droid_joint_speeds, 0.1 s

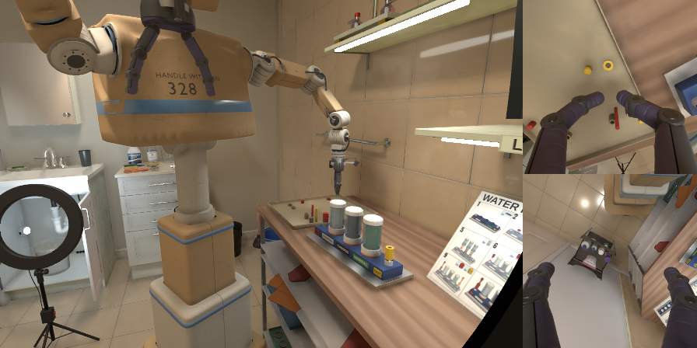R joints 134 28 -95 120 -84 41 93, 293 -186 1331, 0 0 -100, 0 100 0, 126, tips 0 -74 146, 0 74 147. L joints 33 90 -89 85 -34 4 -145, 148 624 939, 0 0 -100, 61 -79 0, 14, tips 0 16 145, 0 -14 145. Torso joints 717. Base. Camera 765 -442 1286, -70 68 -22, 70 71 -2

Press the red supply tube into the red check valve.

[0.00, 0.00, 0.00, 0.00, 0.00, 0.00, 0.00, 0.00, 0.000, 0.000, 0.000, 0.000, 0.000, 0.000, -0.18, 0.15, -0.16, 0.45, 0.38, -0.27, 0.84, 0.84, 0.000, 0.000, 0.000, 0.000, 0.000, 0.000, 0.000, 0.000, 0.000, 0.00]
